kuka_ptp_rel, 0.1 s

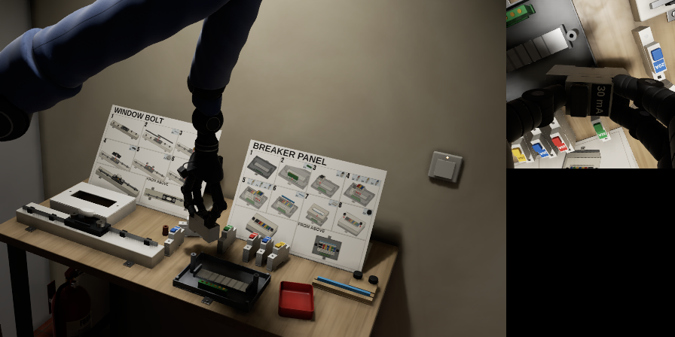R joints 25 130 -62 137 -44 3 76, 260 -667 157, 3 -2 -100, 83 56 1, 40, tips 0 -33 176, 15 29 177, -15 29 177. Torso joints 757. Base. Camera -966 -582 829, 90 -15 -40, -12 -99 9

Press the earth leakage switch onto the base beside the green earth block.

PTP_REL {A1 0.64, A2 0.45, A3 -1.99, A4 -0.24, A5 0.37, A6 -0.41, A7 8.04}
GRIP(25.2)
